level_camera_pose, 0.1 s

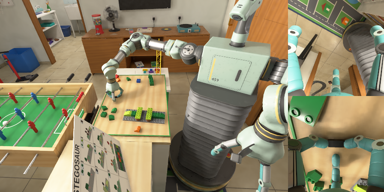R -241 699 860, 0 100 0, 91 0 -42, 34, tips 0 -26 132, 22 14 132, -21 12 131. L 271 447 221, 0 100 0, -84 0 54, 142, tips 0 82 147, 71 -41 147, -71 -41 147. Base. Camera 708, -3 62 78, 100 5 0
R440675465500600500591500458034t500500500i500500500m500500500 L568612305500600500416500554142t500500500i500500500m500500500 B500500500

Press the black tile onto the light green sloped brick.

R440675465500600500591500458017t500504498i495496497m504498498
